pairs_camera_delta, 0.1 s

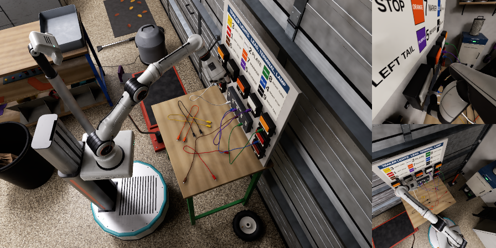R 246 -277 1611, 51 21 83, 32 85 -41, 0, tips 24 51 153, 27 79 157, 9 64 89, -14 61 79, -32 60 72. Base. Camera 1564, -5 -53 -85

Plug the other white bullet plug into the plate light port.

position x=+5 y=-2 z=+2 rotation rx=-0.1 ry=-0.2 rz=-0.2 thumb thumb_x=+4 thumb_y=+20 thumb_z=-10 index index_x=+3 index_y=-21 index_z=-13 middle middle_x=+0 middle_y=+0 middle_z=+0 ring ring_x=+0 ring_y=+0 ring_z=+0 little little_x=+1 little_y=+0 little_z=+0 | base forward=+0 left=+0 turn_left=+0.0
